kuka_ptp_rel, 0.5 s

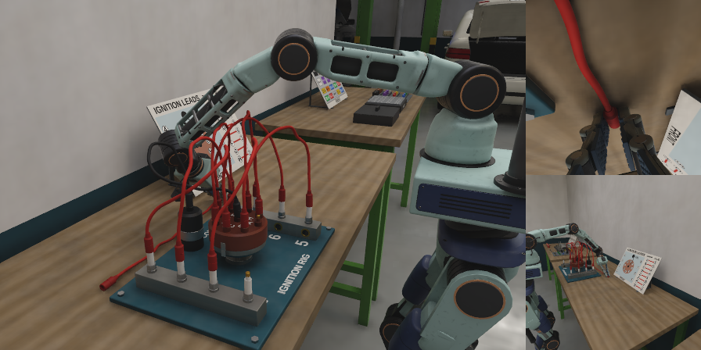R joints -22 74 -8 60 -38 67 -50, 634 -4 843, 1 -71 -71, 100 2 0, 15. Torso joints 416. Base. Camera 51 947 1328, 39 -85 -36, -91 -42 0

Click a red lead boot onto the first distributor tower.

PTP_REL {A1 1.02, A2 -4.64, A3 -0.07, A4 4.19, A5 -0.14, A6 -1.18, A7 -1.27}
GRIP(7.6)
